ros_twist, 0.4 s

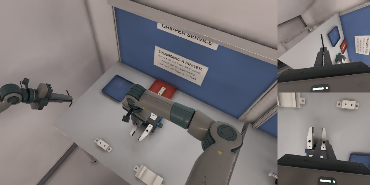R 599 -95 75, 0 0 -100, 41 91 0, 17. L 630 278 135, 50 -50 -71, 50 -50 71, 5. Base. Camera 215 -200 906, 57 14 -81, 22 -97 -1

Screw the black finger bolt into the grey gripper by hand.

right_twist: {linear: {x: 0.000, y: 0.000, z: 0.001}, angular: {x: 0.01, y: -0.01, z: 1.98}}
right_gripper: {position: 0.017}
left_twist: {linear: {x: 0.000, y: 0.000, z: 0.000}, angular: {x: 0.00, y: 0.00, z: 0.00}}
left_gripper: {position: 0.000}
cmd_vel: {linear: {x: 0.000, y: 0.000}, angular: {z: 0.000}}
